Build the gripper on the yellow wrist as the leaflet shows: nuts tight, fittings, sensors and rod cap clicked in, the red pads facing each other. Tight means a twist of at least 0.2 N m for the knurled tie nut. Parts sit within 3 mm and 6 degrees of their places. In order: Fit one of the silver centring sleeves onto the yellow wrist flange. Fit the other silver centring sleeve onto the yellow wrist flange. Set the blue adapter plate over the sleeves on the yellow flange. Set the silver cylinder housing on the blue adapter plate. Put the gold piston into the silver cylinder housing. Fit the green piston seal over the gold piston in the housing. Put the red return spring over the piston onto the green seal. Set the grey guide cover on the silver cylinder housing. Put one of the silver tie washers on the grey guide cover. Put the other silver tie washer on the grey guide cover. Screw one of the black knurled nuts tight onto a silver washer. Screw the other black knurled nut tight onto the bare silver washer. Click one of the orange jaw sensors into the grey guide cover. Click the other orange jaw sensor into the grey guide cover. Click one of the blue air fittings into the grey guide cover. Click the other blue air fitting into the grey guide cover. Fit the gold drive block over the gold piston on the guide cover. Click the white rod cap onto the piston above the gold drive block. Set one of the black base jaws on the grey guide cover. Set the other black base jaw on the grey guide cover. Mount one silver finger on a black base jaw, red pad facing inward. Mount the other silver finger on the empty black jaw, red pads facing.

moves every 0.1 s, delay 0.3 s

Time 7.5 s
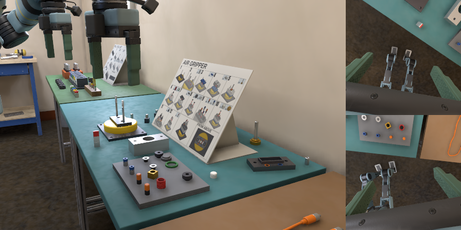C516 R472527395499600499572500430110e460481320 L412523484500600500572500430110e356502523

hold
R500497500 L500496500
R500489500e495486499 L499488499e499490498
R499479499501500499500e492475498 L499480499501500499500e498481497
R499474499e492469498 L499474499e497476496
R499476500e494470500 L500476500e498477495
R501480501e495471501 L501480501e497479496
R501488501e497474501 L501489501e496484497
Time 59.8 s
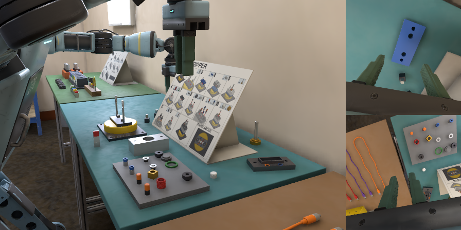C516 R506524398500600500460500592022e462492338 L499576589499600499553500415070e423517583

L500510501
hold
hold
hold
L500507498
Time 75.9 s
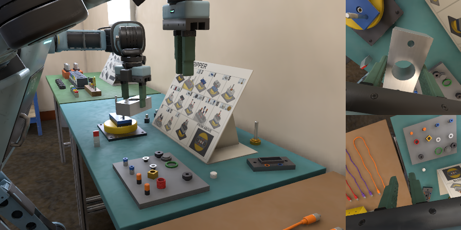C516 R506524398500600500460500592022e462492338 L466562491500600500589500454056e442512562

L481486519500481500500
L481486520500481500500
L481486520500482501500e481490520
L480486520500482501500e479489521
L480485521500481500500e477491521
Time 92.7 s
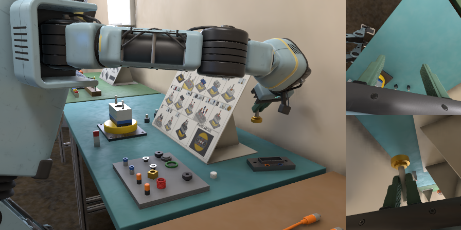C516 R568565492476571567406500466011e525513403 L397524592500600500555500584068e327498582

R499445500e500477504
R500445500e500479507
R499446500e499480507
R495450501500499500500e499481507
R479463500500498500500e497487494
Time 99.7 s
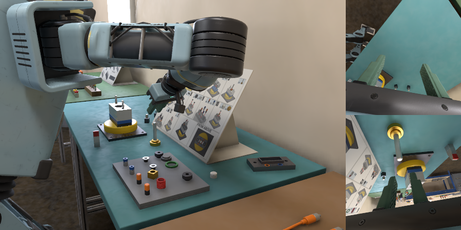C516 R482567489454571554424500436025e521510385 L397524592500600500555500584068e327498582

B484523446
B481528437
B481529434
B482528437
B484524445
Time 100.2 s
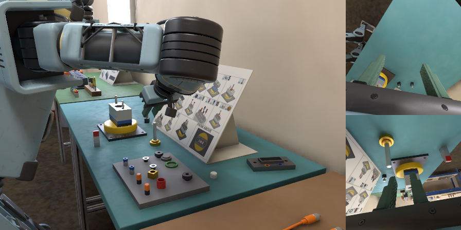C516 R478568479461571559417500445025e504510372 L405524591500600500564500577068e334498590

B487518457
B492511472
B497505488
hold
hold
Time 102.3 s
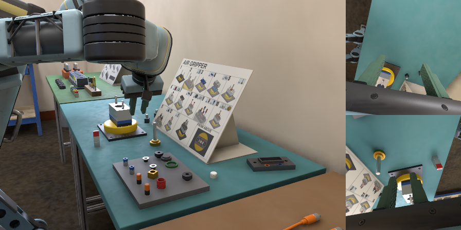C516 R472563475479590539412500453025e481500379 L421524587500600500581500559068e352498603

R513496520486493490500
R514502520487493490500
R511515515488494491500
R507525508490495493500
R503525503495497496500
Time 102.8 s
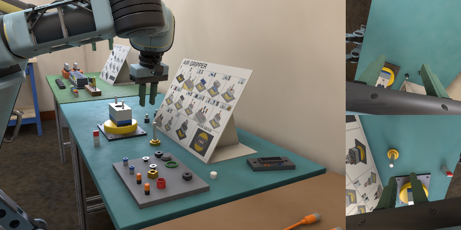C516 R478561484490598514419500442025e484492400 L421524587500600500581500559068e352499603

R501519500
R501511499
hold
hold
hold
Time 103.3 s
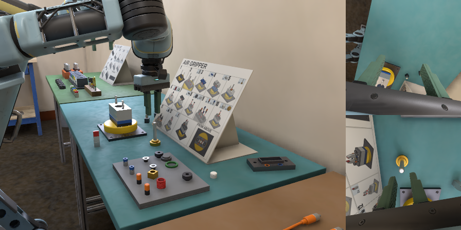C516 R482571488500600500423499436025e485494414 L421524587500600500581500559068e352499603

R501508500e500501502
R503517500e500504504
R503521500e501509504
R501520500
R500517499
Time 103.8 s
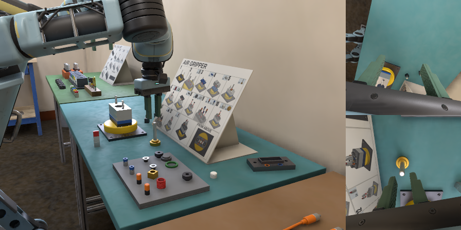C516 R482574488500600500423500436025e485494414 L421524587500600500581500559068e352499603

R500510500
R500505500
R500502500
hold
hold
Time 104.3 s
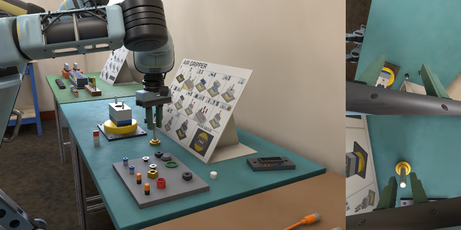C516 R483583488499600500423500436025e485499416 L421524587500600500581500559068e352498603

R500500500500500500475
hold
hold
hold
hold
hold
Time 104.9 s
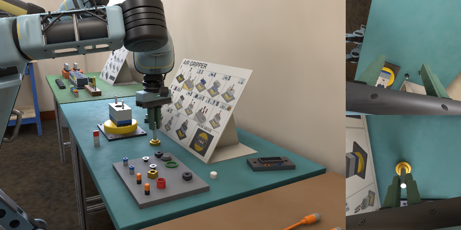C516 R483583488500600500423500436012e485500416 L421524587500600500581500559068e352498603

R500498500
R500492500
R500483501500499500500
R498472507500498500500
R495465514500497500500
R492466526500496500500e494483522
R489471537500495500500e492487532
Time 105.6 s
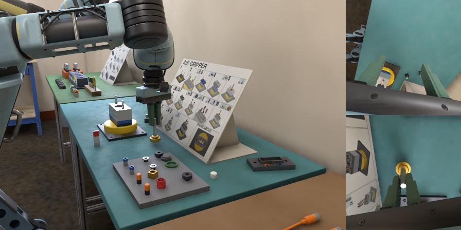C516 R483578489500600500424500435011e485498415 L421524587500600500581500559068e352498603

R485475541500494500500e490491537
R482475541500493500500e488491536
R477475537500493499500e486490535
R472475533500493499500e485489531
R466474528501494500500e485487526
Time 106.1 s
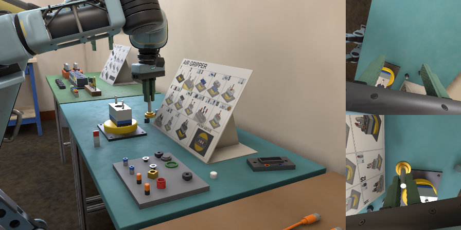C516 R477561506499600500430499428011e481491428 L421524588500600500581500559068e352498603

R462478522500494501500e485489523
R460478519500494500500e484488522
R459484517500495500500e484490521
R469504512500496500500e490500516
R483521507500497500500e496508511
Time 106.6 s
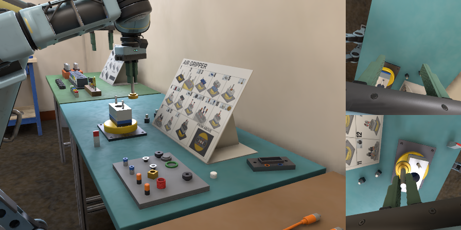C516 R459548521500600500440500420011e473485444 L421524587500600500581500559068e352498603

R493527502
R499518500
R500509500
hold
hold
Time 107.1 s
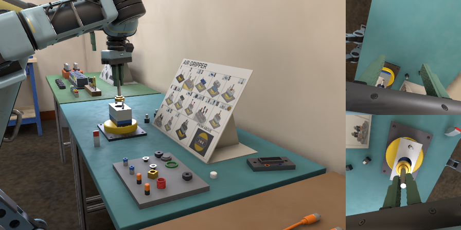C516 R447555526500600499444499417011e469486453 L421524587500600500581500559068e352498603

hold
R500504498
R499508496500499500500
R499508497
R500505499
R500503500
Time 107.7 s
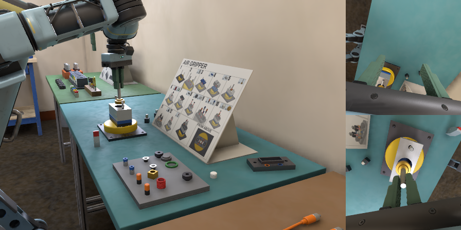C516 R447557525500600499445500417011e469487452 L421524587500600500581500559068e352498603

hold
hold
hold
R500507500
R500515500
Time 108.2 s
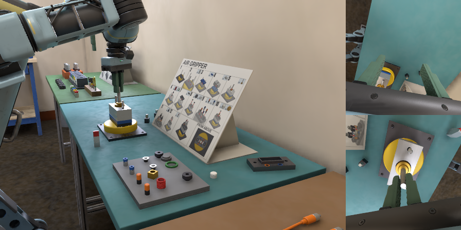C516 R447559525500600499445499416011e470488452 L421524587500600500581500559068e352498603

R500518500
R500516500
R500512500
R500508499
hold
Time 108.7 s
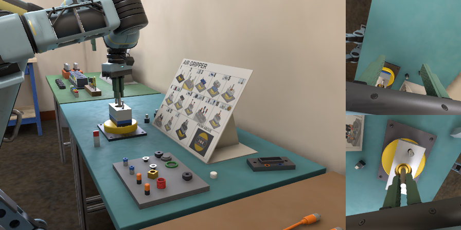C516 R447566525500600500445499416011e470492453 L421524587500600500581500559068e352498603

hold
hold
R500500500500500500535
hold
hold
hold
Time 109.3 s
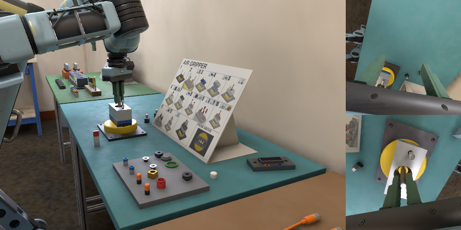C516 R447568524500600500445499416011e470494453 L421524587500600500581500559068e352498603

hold
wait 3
R500496500
R500488500e499491498
R504481494e502486491
R510477483e508483479
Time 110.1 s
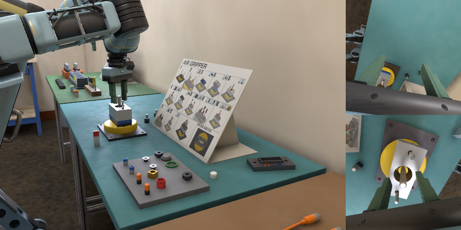C516 R447568524500600500445499416046e470493453 L421524587500600500581500559068e352498603

R518483472
R523497462
R526506458
R526509457500501500500e516500457
R526509457e513499456
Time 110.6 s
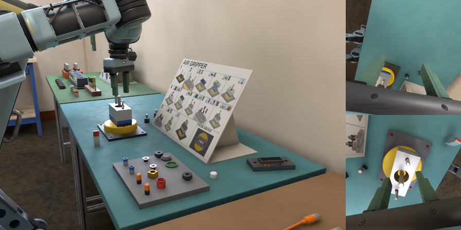C516 R451559518500600500445500416046e474487445 L421524588500600500581500559068e352499603

R526509457
R527509457
R527509457
R526508457e503505455
R526508456e500505456
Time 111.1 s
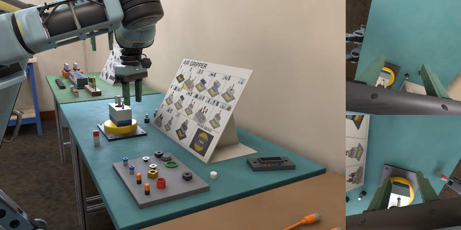C516 R466563494500600500445500417046e482488421 L421524587500600500581500559068e352499603

R527508457e498506457
R526510457499501500500e495505458
R526509457
R527507457
R525514457
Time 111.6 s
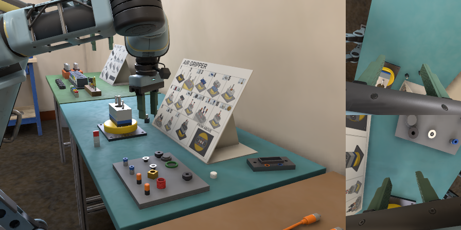C516 R481568471500600500445500417046e484491396 L421524587500600500581500559068e352499603

R526514459
R520521467
R512529480e498510492
R506531491
R502524498
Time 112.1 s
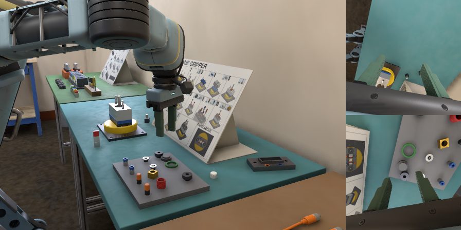C516 R495574448499600500444500417046e479497375 L421524587500600500581500559068e351498603

R500514500
hold
hold
hold
R500500501
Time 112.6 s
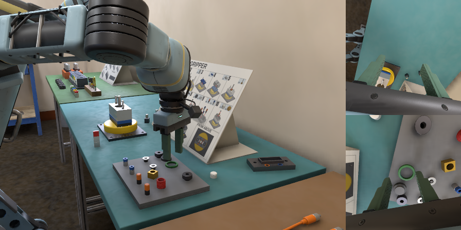C516 R499587442499600500444499417046e479502373 L421524588500600500581500559068e352498603

hold
R500500501
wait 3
R499507498
R498513495
R498514495
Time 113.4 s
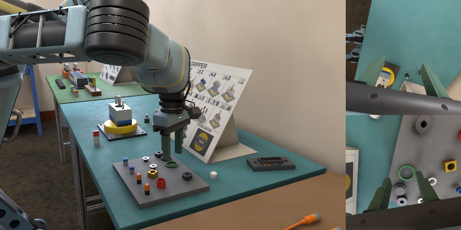C516 R498588442500600500444500417046e479502374 L421524587500600500581500559068e352498603

R498511498
hold
R500501500
hold
hold
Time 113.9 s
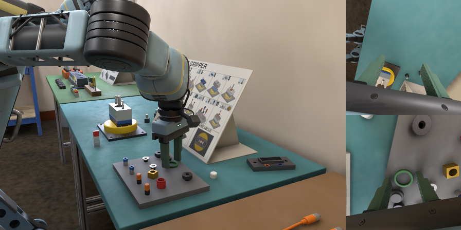C516 R497593441499600500444499417046e479505373 L421524587500600500581500559068e352498603

hold
hold
R500500499
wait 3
R500500500500500500460
R500500500500500500460
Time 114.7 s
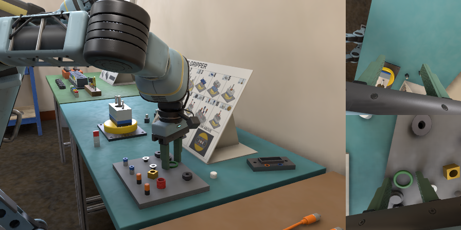C516 R498593441500600500444500417046e479505373 L421524587500600500581500559068e352498603

R500500500500500500460
hold
hold
R500500500500500500460
R500500500500500500490
R500500500500500500490
R500500500500500500490
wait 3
R500495500
R500487500
R498476505
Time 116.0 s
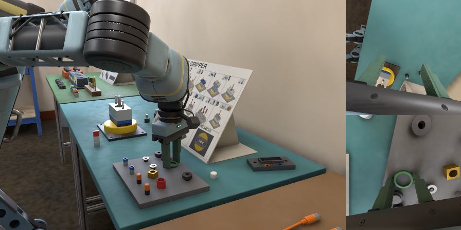C516 R498593441500600500444500417036e479505373 L421524587500600500581500559068e352498603

R493467512e500484503
R486467524e504480514
R479475536500500500500
R475481543
R474484545
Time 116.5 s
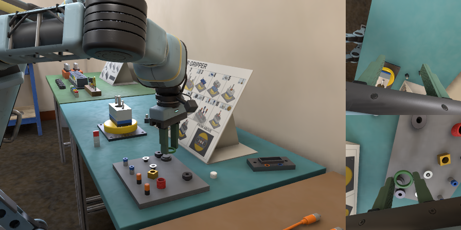C516 R496581444500600500444500417036e479501373 L421524587500600500581500559068e352498603

R473485546e509490542
R473486545e506489544
R473485546e503488546
R474483546501499500500e500488546
R473487544e499494544
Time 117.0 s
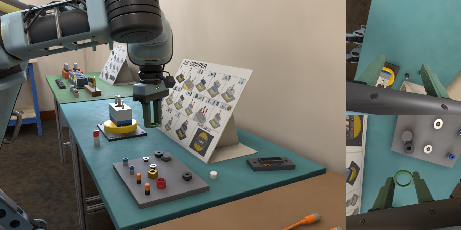C516 R481572468500600499444499417036e483494391 L421524587500600500581500559068e352499603

R474485545e495492546
R474483545
R473484546
R473487545
R474485545e484493544
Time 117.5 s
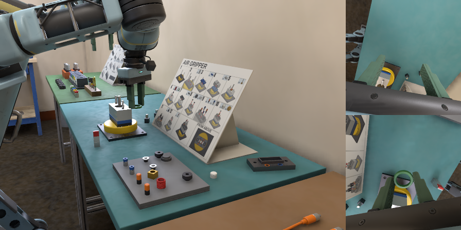C516 R465562495500600500444500417036e482487422 L421523587500600500581500559068e352498603

R474488545e481495544
R474495544e479501542
R479509534
R489528519
R498536506
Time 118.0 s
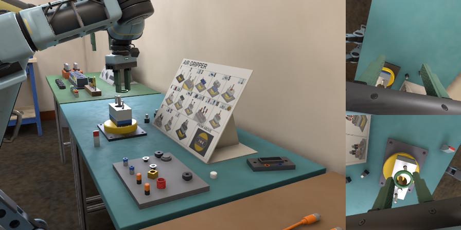C516 R452556517500600499444500417036e475485442 L421524587500600500581500559068e352499603

R500529501
R500516500
R500507500500499500500
hold
hold
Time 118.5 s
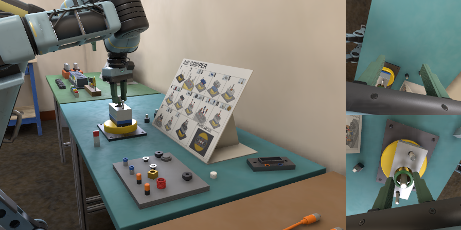C516 R447569524500600500444500417036e470493453 L421524587500600500581500559068e352499603

hold
R500503500
R500505500
R500506500
R500504500
hold
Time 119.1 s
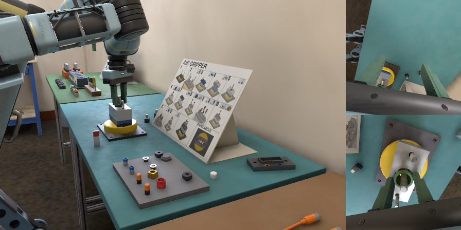C516 R447571524500600500445500416036e471495453 L421524587500600500581500559068e352499603

R500501500
hold
hold
R499500500500500500514
R499500500500500500509
hold
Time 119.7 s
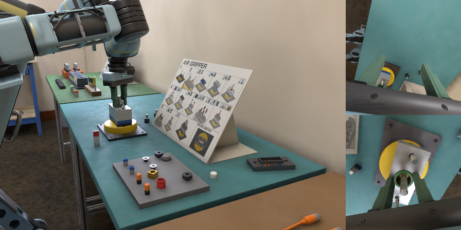C516 R448572524500600500445500416036e471496454 L421524587500600500581500559068e352499603

hold
hold
hold
R501499500
R500491500e499491498
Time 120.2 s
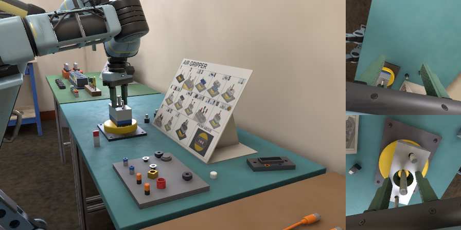C516 R447572524500600500445500416045e471496454 L421524587500600500581500559068e352499603

R501482498
R506474491500501500500
R512473481
R520483470500501500500
R526496460500501500500e518492459
R528503455500502500500e518497455
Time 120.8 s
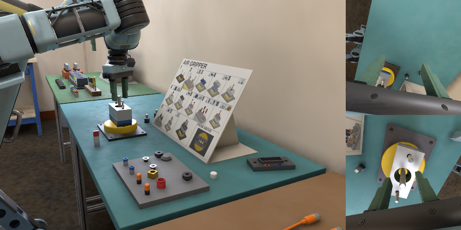C516 R449564522500600500444500417045e471491451 L421524588500600500581500559068e352499603

R528504455500502500500e516499453
R528505455500502500500e512500455
R527505455499502500500e509500455
R526503455499502500500
R524506453500502501500
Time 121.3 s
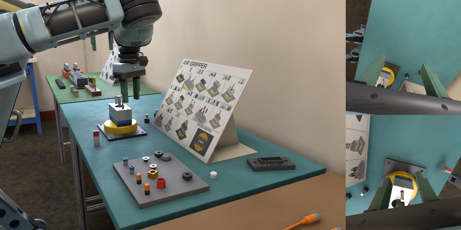C516 R465563497500600500442500419045e482488424 L421524587500600499581500559068e352499603

R522505452500502500500
R520504452499502500500e498502452
R518504452499502500500e494502452
R516504451499502500500e492506451
R515504449500502500500e488508450
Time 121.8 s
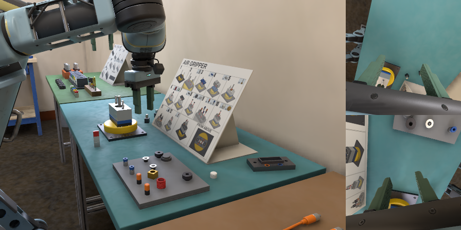C516 R478565471500600500439500421045e483489396 L421524587500600500581500559068e352498603

R513505448500502500500e484509450
R511505449499502500500e482510453
R510504448499502500500e478512454
R509504448499502500500e474514454
R508505448500502500500e472516457
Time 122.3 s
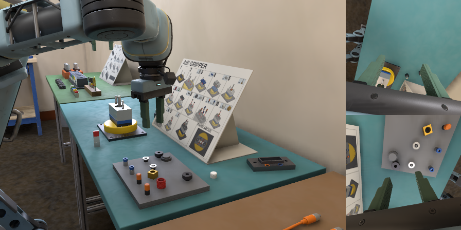C516 R486567444500600500436500423045e475494369 L421524587500600500581500559068e352498603

R508508448500502500500e470518461
R508512452e471517468
R505523466499501500500
R503531481
R502529493499501500500
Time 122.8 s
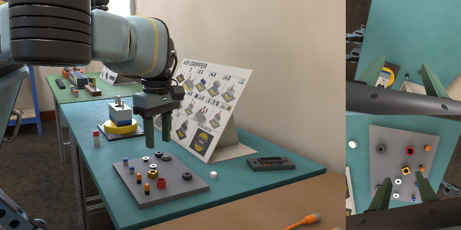C516 R491570418500600501433500425045e463501349 L421524587500600500581500559068e352498603

R501521498
R500510500
hold
hold
hold
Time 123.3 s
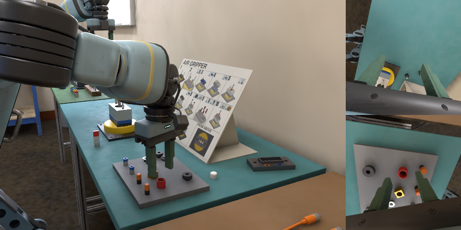C516 R492583411499600500432500426045e458506344 L421524588500600500581500559068e352498603

R500508501500500500487
R500516501
R500516500
R500511500
R500506500
hold
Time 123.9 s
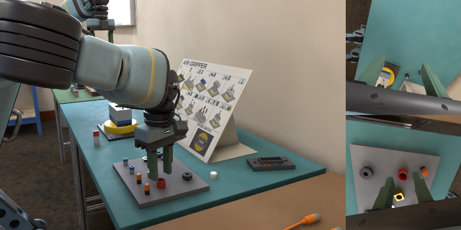C516 R492587411500600500432500426032e459507345 L421524587500600500581500559068e352498603

hold
hold
R500500500500500500468
hold
hold
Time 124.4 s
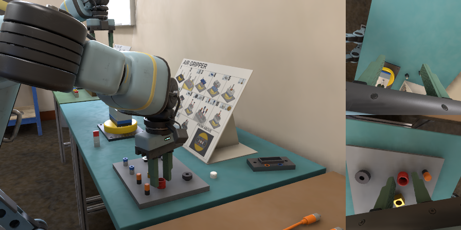C516 R492590411500600500432500426032e460508346 L421524587500600500581500559068e352498603

hold
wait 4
R500495500
R500486501
R498476506
R495468514500499500500
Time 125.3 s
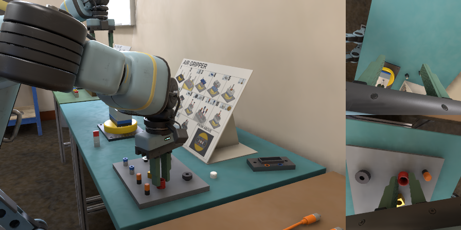C516 R492589411500600500432500426021e460507346 L421524587500600500581500559068e352498603

R490468526
R486474539500499500500
R483480546500498500500
R482483548
R481483548500498501500e526482538
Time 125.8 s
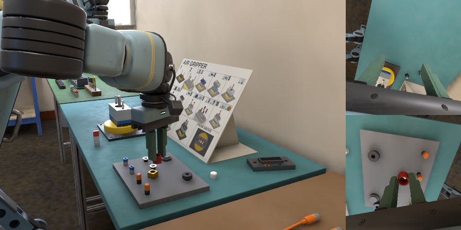C516 R489576419500600500433500426021e461505347 L421524587500600500581500559068e352498603

R481483548e525479543
R482483549501498500500
R482483549501498500500
R482482548501498500500
R482483547500498500500e511485549
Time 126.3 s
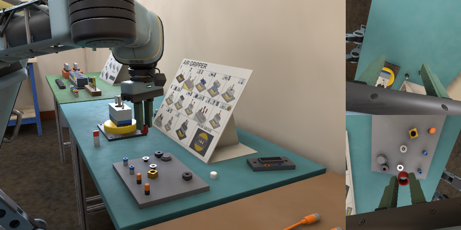C516 R478566445500600499436499423021e475495368 L421524587500600500581500559068e352498603

R481483548500498500500e508485550
R481482549501498500500e503484550
R482483548501498501500
R482483547500498501500
R482482547501498500500
